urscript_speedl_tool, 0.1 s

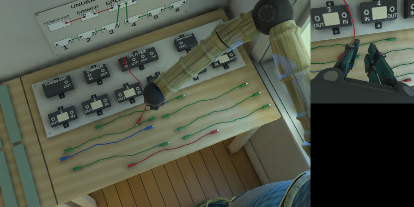R 3 1457 561, 0 97 25, 100 1 -4, 24. Camera 1571, 0 94 35, 100 0 0

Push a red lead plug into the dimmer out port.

speedl(in_tool([-0.110, 0.070, 0.012, -0.07, -0.63, 0.63]), a=5)
rq_move(200)
